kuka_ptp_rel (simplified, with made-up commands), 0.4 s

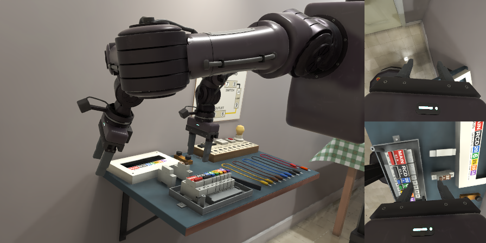R joints 99 4 -119 87 -60 10 -95, 459 28 117, 1 4 -100, 100 -3 1, 63. L joints 26 79 -33 114 -75 -27 5, 447 405 157, 30 14 -94, 90 -36 23, 63. Torso joints 793. Base. Camera -228 791 458, 70 -68 -22, -67 -73 12

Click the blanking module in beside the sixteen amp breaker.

R: PTP_REL {A1 -7.60, A2 1.31, A3 2.21, A4 -11.93, A5 14.37, A6 2.94, A7 -8.15}
L: PTP_REL {A1 -0.14, A2 0.22, A3 0.01, A4 0.14, A5 0.21, A6 0.10, A7 0.02}
